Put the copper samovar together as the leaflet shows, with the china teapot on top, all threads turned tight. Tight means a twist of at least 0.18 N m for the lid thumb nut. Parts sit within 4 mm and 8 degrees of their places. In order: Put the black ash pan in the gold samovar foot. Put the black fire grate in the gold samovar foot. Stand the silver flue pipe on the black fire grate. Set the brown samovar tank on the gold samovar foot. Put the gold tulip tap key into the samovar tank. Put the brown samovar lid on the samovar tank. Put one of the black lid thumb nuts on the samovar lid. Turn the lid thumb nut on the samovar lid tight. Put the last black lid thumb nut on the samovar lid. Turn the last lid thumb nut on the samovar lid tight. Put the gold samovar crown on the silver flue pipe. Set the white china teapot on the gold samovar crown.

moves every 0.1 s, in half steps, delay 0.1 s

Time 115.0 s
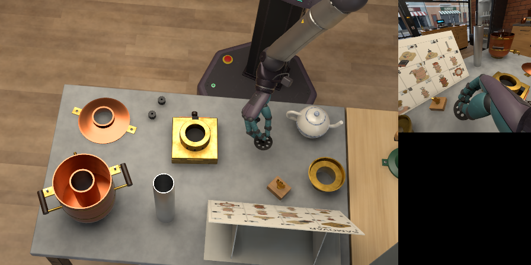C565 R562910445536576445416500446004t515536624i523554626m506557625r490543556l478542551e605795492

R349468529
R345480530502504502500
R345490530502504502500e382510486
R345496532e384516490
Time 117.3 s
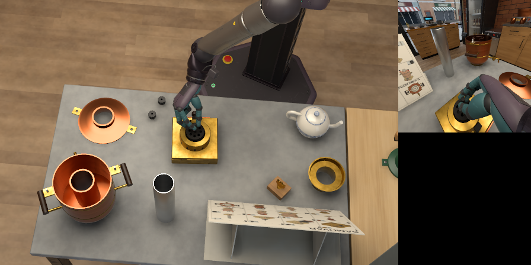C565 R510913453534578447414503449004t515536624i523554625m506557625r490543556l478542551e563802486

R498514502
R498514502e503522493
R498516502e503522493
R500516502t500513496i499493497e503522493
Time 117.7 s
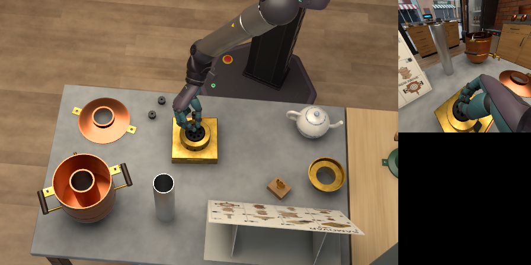C565 R510916453534578448414504449004t515536624i523554625m506557625r490543556l478542551e562803486

R500514502e499518496
R500514502e494516499
R500514502e494514499
R498514502e492514499
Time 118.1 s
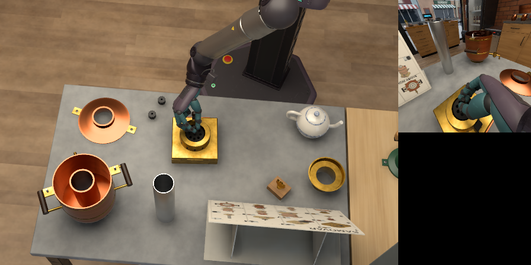C565 R510919453534578448414504449004t514536624i524553625m506557625r490543556l478542551e562807485

R500514502e497518496
R500516502e497518496
R500516502
R500516502
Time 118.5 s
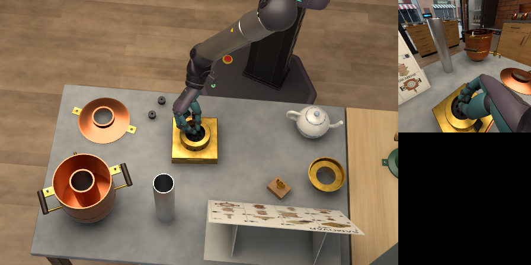C565 R510921453534578448414504449004t514536624i524553625m506557625r490543556l478542551e562808485

hold
hold
R498498502
hold
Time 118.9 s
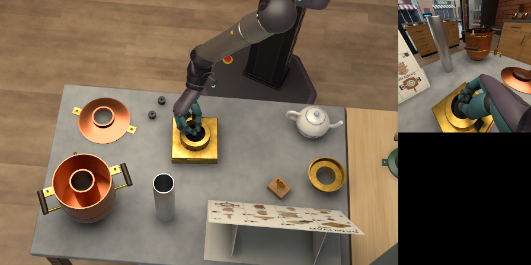C565 R510922453534578447414504449004t514536624i524553625m506557625r490543556l478542551e561810485

R499496504
R499498504t502514495
hold
hold
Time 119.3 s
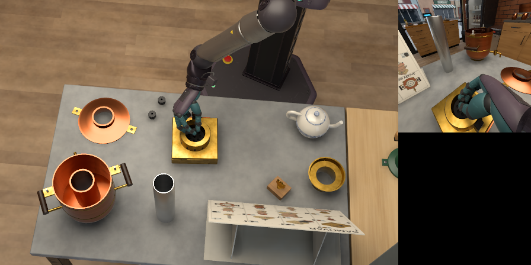C565 R510922453534578448414504449004t514536624i524553625m506557625r490543556l478542551e561809485

Rt501508498i499496499m500496499
Rt500501500i500499500m500499500
Rt500498500i500502500m500502500
Rt500496500i500504500m500504500
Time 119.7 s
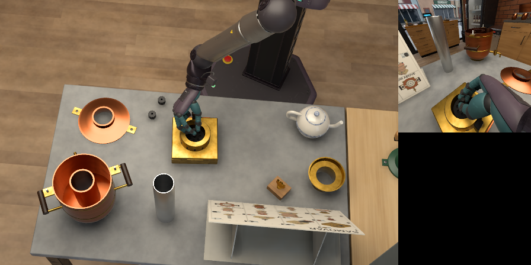C565 R510922453534578448414504449005t514535624i524554625m506557625r490543556l478542551e561809485

Rt500493500i501511500m500508500r500499501l500499501
Rt500489500i500514500m500510500r500499502
Rt501493500i499510500m500507500r500498506l501498505
Rr500499504l501499504
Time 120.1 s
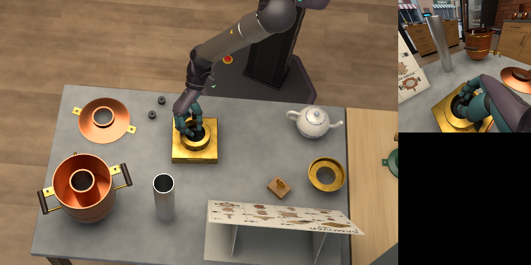C565 R510922453534578448414504449025t514526625i525566625m506567625r490542557l478541552e561809485

Rt501500500r500499507l501498504
Rr500499505l500500504
Rr500498503l500500504
Rr500500502
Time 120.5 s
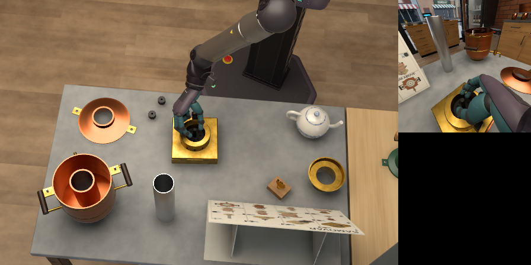C565 R510922453534578448414504449028t515525624i524568625m506568625r490541564l479539557e561809485

Rr500500501
hold
hold
R495476509t500491500i500510500m500510500
R491454516t500479500i500522500m500522500
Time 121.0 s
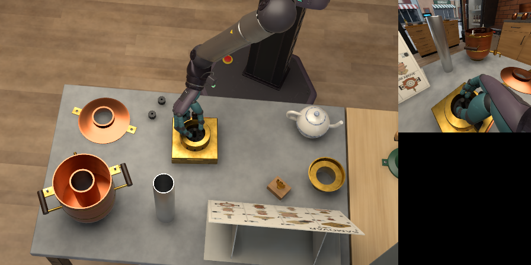C565 R510922453534578448414504449029t515525624i524568625m506569625r490540566l478539560e561809485

R485432521t500472500i500528500m500528500
R484426523e499440516
R478432512498498500500e497448515
R473442497496498499500e492462514
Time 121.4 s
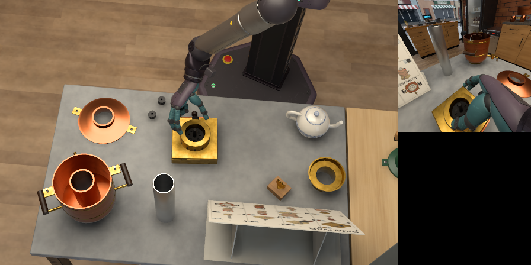C565 R508913456534578448414504449085t515497625i524597626m506597626r490540566l478539560e561802487

R460454470493498497500e482478511
R446464447491498497500
R429470421489496496500
R420474404487496496500
